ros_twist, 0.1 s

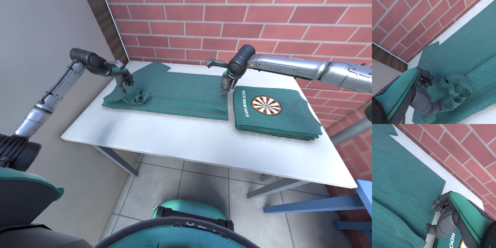R 653 -72 874, -9 1 -100, 100 -2 -9, 41, tips 15 19 124, 21 74 125, 4 75 125, -13 75 121, -28 77 109. L 601 401 891, 2 0 -100, -100 0 -2, 50, tips 15 -14 125, 21 -79 126, 4 -79 125, -13 -79 122, -28 -82 109. Base. Head 10 45. Camera 140 14 1271, 59 12 -80, 17 -98 -2

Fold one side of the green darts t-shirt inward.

right_twist: {linear: {x: 0.000, y: 0.000, z: 0.000}, angular: {x: 0.00, y: 0.00, z: 0.00}}
right_gripper: {position: 0.041}
right_thumb: {thumb_x: 0.000, thumb_y: 0.000, thumb_z: 0.000}
right_index: {index_x: 0.000, index_y: 0.000, index_z: 0.000}
right_middle: {middle_x: 0.000, middle_y: 0.000, middle_z: 0.000}
right_ring: {ring_x: 0.000, ring_y: 0.000, ring_z: 0.000}
right_little: {little_x: 0.000, little_y: 0.000, little_z: 0.000}
left_twist: {linear: {x: -0.004, y: 0.001, z: -0.002}, angular: {x: 0.00, y: 0.00, z: 0.00}}
left_gripper: {position: 0.050}
left_thumb: {thumb_x: 0.000, thumb_y: 0.000, thumb_z: 0.000}
left_index: {index_x: 0.000, index_y: 0.000, index_z: 0.000}
left_middle: {middle_x: 0.000, middle_y: 0.000, middle_z: 0.000}
left_ring: {ring_x: 0.000, ring_y: 0.000, ring_z: 0.000}
left_little: {little_x: 0.000, little_y: 0.000, little_z: 0.000}
cmd_vel: {linear: {x: 0.000, y: 0.000}, angular: {z: 0.00}}
head: {pan: 0.00, tilt: 0.00}
